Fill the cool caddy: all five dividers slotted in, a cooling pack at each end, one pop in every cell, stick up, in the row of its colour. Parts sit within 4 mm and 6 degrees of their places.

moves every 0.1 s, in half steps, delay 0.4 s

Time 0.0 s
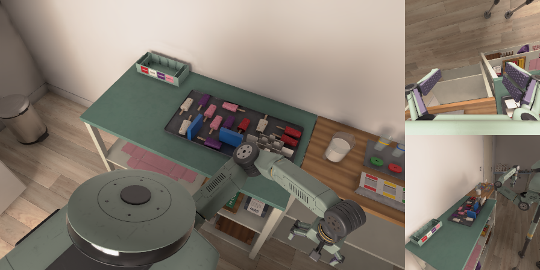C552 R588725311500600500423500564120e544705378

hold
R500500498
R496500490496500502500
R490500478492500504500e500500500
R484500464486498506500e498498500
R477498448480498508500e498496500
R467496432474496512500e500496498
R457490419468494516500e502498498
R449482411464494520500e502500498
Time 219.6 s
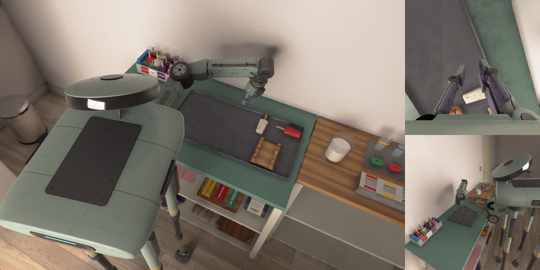C552 R562750493484597517574501568028e481707489

R603516449488472476500e552520463
R587528459490476478500e536522474
R554542477494486484500
R522548494
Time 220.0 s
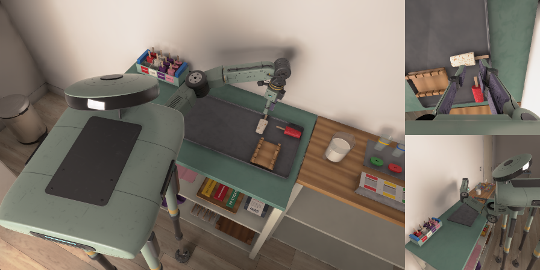C552 R586751480498600500555501583028e498712480

R506540502
R500526502
R500512502
hold
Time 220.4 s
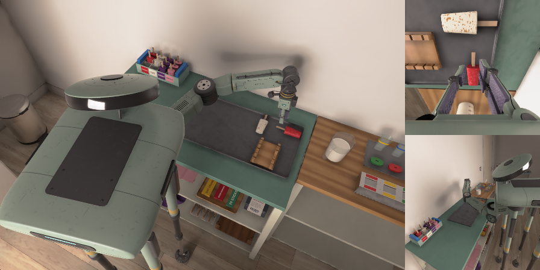C552 R601758472510599494543501590028e507716474

hold
R500500500500498500500
hold
hold
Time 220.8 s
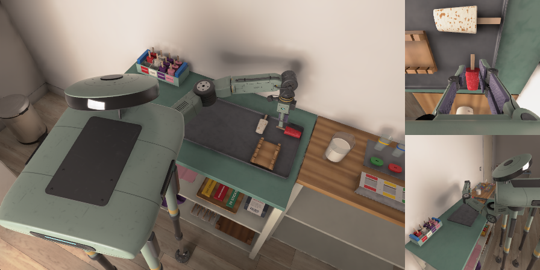C552 R601762472511599494543500590028e506720475

R500512500500500500490
R500526500
R500540502
R500544502
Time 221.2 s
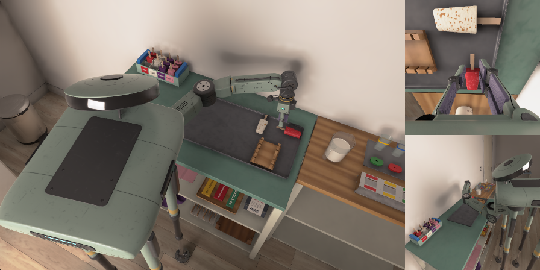C552 R601762472511599495542500591028e506720475

R500536500
R500524500
R500510500
hold
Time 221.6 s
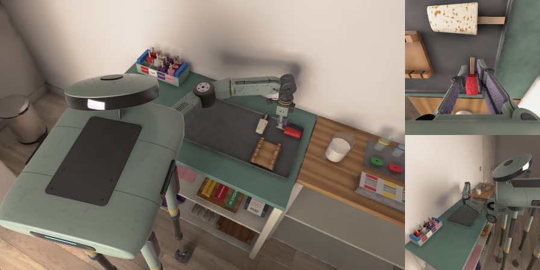C552 R601768472511599494542500591018e506723476

hold
R500500500500500500489
hold
hold
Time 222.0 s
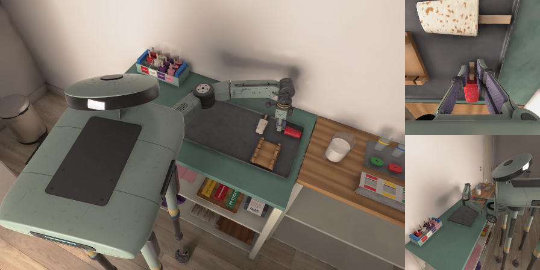C552 R601773472511599495542500591018e505726477

hold
hold
hold
R500500500500500500497
hold
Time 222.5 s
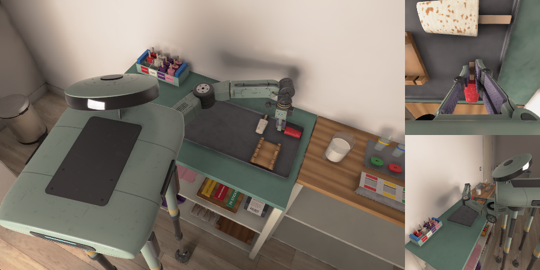C552 R601773472511599495542500591009e505726477

hold
R500486500e498484498
R498466502502502500500
R490436506502504502500
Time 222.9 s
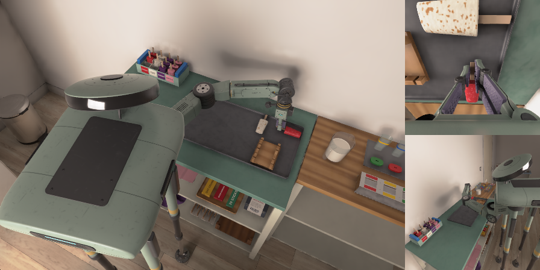C552 R601773472511599495542500591009e505726477

R478414512502506504500
R456404525504510508500
R436406537508516514500e474444504
R419420547510520518500e468446510
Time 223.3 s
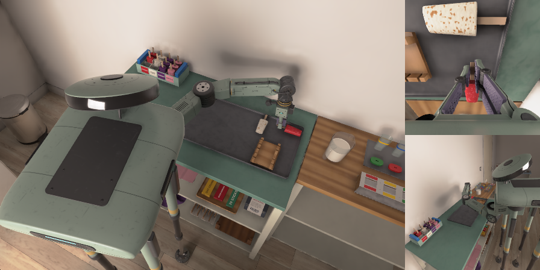C552 R601768472511599495543500590009e505723477

R409430553512522520500e456450515
R401442559514522520500
R395450561516524520500
R393458563516526520500
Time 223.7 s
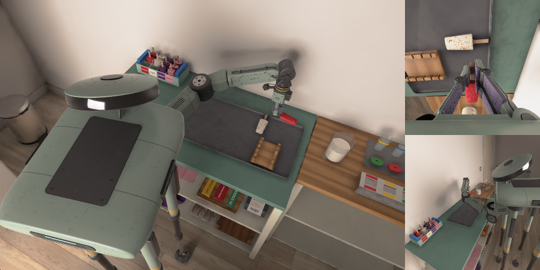C552 R590749478503600499551499586009e502713477

R393464563516526520500e426464527
R391470565518526520500e416456523
R389474565520526520500e410458519
R391478565520528518500e406468519
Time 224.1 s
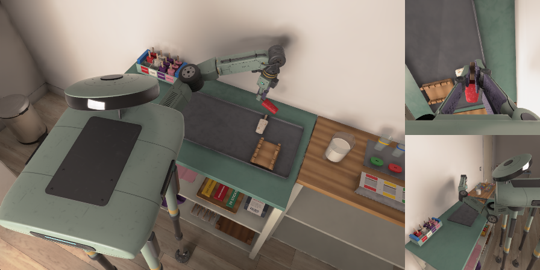C552 R570736490490599510565499576009e491704482

R391480567522528516500e400474517
R389482567522526516500e394476511
R391484563522526514500e392480505
R393486563522526512500e386484501
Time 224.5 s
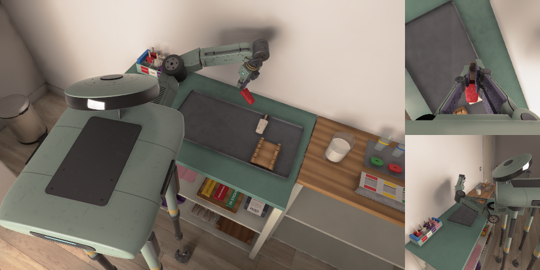C552 R544730505480594528580499559009e469695488

R393488565524526512500e382490495
R391488567524526510500e376496486
R395490563524526508500e374504478
R393490565526526508500
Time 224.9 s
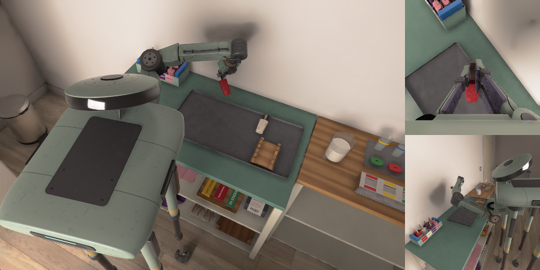C552 R523726517478586546590499544009e451691489

R393490563526526506500e372548480
R395490563524526504500e372564474
R391490567526526504500
R393488565526526502500
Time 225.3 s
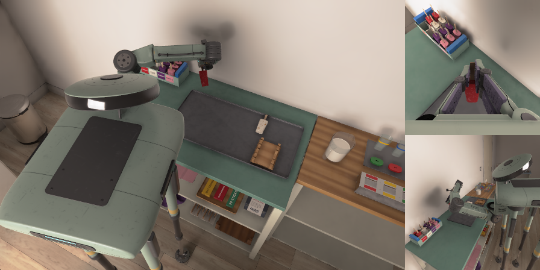C552 R500724531483575564597500525009e424690487

R393488563526526500500
R395490563526526498500e391578425
R395490563526526498500e403584421
R395490561526528498500e421590423
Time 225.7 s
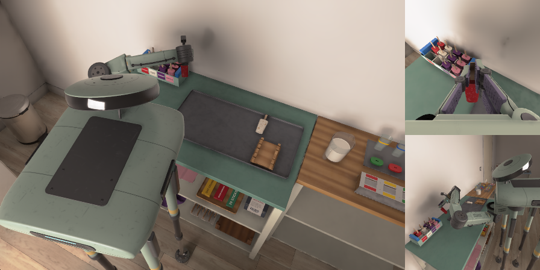C552 R477722545495560580600500506009e397701480

R395494561526528496500e435586423
R395502563526526492500e449574425
R395508563526526492500
R401524557524526492500
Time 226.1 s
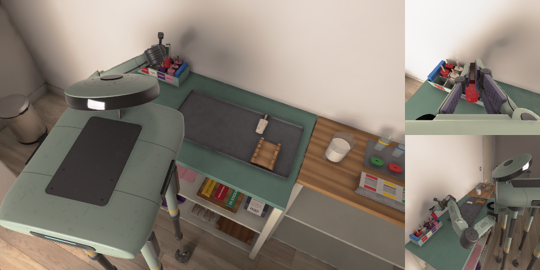C552 R454719559513544589599500486009e373718464

R415538549520522492500
R446548533514514494500
R470550520508506496500
R490540508
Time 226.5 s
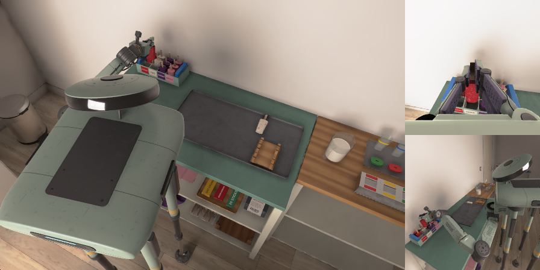C552 R432720572532526591594500467009e362734449

R498526502
R502510498
hold
hold
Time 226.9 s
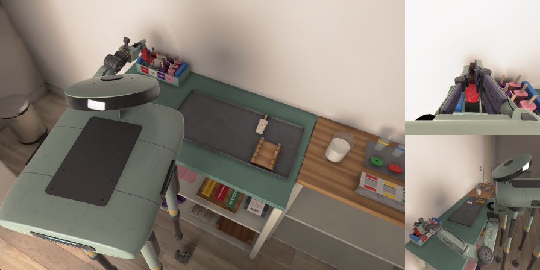C552 R421730578541517590591500458009e361746444

hold
R502510500500502500500e498494496
R502522500e496490492
R500538500e492478486
R500552500e492476486
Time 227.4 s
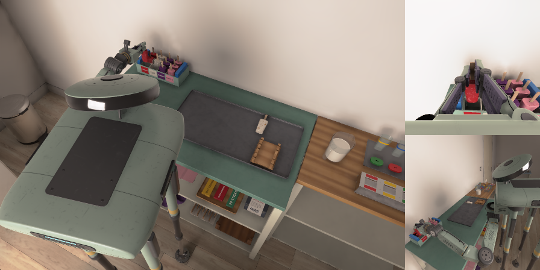C552 R421732578541517590591500459009e361749444

R500558500e492476486
R502558500e496480494
R500548498e498490496
R500536498e498492496
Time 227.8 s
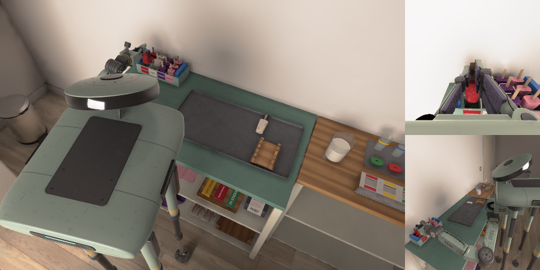C552 R422737578542517589591500458009e360746442

R500524500e500496500
R500514500e500498500
R500508500e500498500
Re500494502
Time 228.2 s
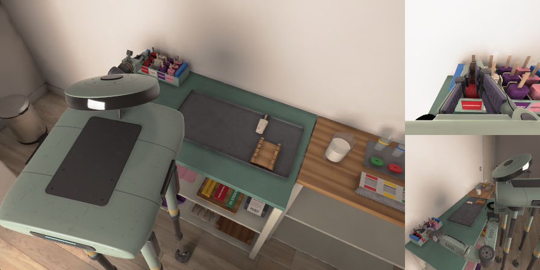C552 R422749578542517589591500458009e359743440

Re500494502
Re500500500
Re500500500
Re500500500
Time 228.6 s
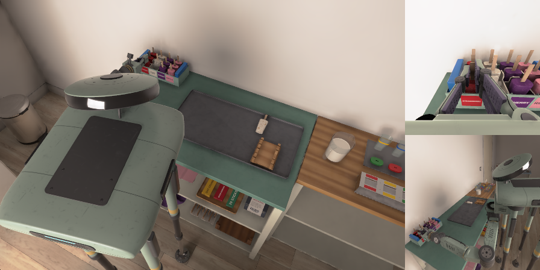C552 R422752578542517589591500458009e359742440

Re500500500
R500500500500500500512
hold
hold
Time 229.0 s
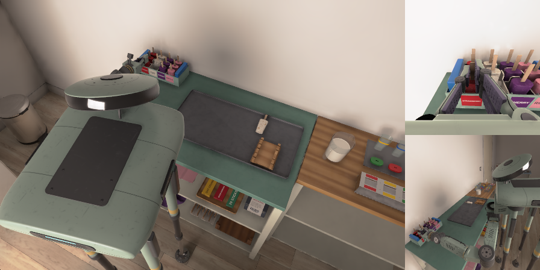C552 R422752578542517589591500458009e359742440

hold
hold
hold
R494490490e496470492
